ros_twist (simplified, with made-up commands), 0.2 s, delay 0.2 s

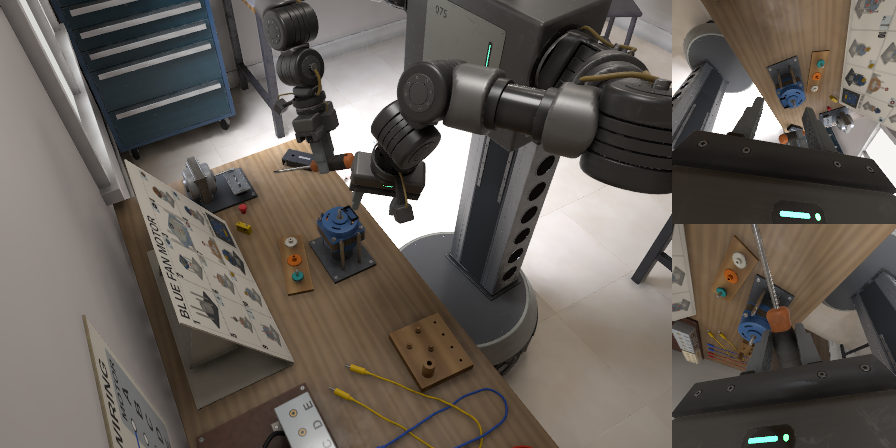R 420 -60 175, 0 38 -92, -78 -58 -24, 31. L 459 173 265, 0 -34 -94, 80 -56 20, 55. Base. Camera 819 681 895, -33 -59 -74, -85 53 -5

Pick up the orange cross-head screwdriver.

right_twist: {linear: {x: 0.033, y: 0.022, z: 0.089}, angular: {x: 0.33, y: 0.31, z: -0.55}}
right_gripper: {position: 0.027}
left_twist: {linear: {x: -0.010, y: -0.161, z: 0.062}, angular: {x: -0.39, y: 0.27, z: 0.55}}
left_gripper: {position: 0.055}
cmd_vel: {linear: {x: 0.000, y: 0.000}, angular: {z: 0.00}}
